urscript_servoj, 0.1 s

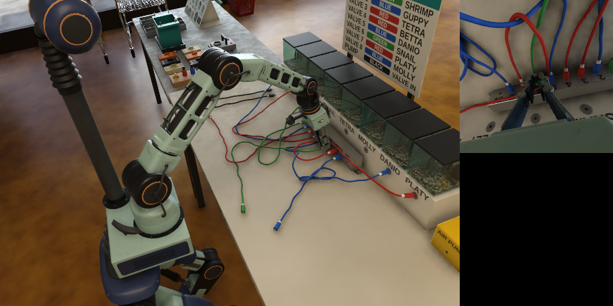R joints -15 44 2 82 -11 36 23, 669 166 39, 32 0 -95, -3 100 -1, 12. Torso joints 272. Base. Camera 75 -794 929, 18 75 -63, 94 -32 -10
servoj([-0.2704, 0.7659, 0.0360, 1.4390, -0.1976, 0.6366, 0.4050])
rq_move(233)
set_torso([0.272])
set_base([0.000, 0.000, 0.0000])

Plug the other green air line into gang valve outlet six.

servoj([-0.2762, 0.7550, 0.0304, 1.4594, -0.2006, 0.6140, 0.4124])
rq_move(254)
set_base([0.000, 0.000, -0.0001])
